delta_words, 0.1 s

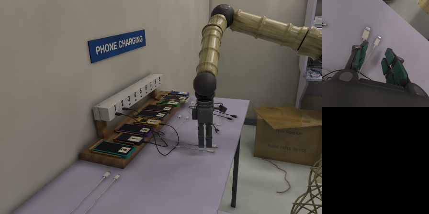R 150 499 899, 1 100 0, -13 0 -99, 48. Base. Camera 1356, -2 36 93, 100 5 0

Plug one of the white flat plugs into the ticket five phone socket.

R right 3 down 5 near 2 tipaway 0 B500500500
